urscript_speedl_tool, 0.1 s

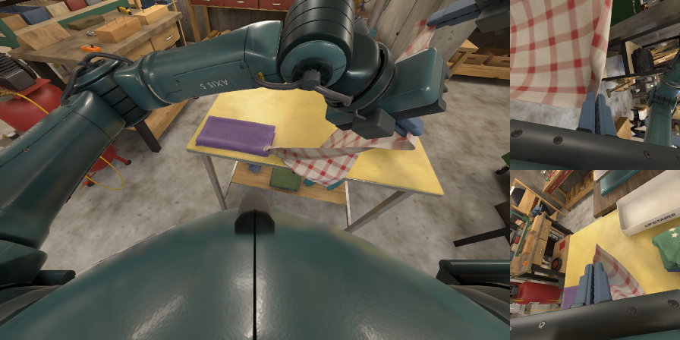R 364 106 443, -24 54 81, 88 47 -5, 2. L 231 173 202, 84 53 7, 48 -70 -53, 3. Base. Head 0 54. Camera 1325, 0 81 58, 100 0 0

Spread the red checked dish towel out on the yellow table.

speedl(in_tool([0.075, -0.053, 0.093, 0.05, 0.06, -0.30]), a=5) # right
rq_move(255) # right
speedl(in_tool([0.087, 0.000, 0.062, 0.03, 0.07, -0.28]), a=5) # left
rq_move(245) # left
set_base([0.000, 0.000, 0.00])
set_head([0.00, 0.00])
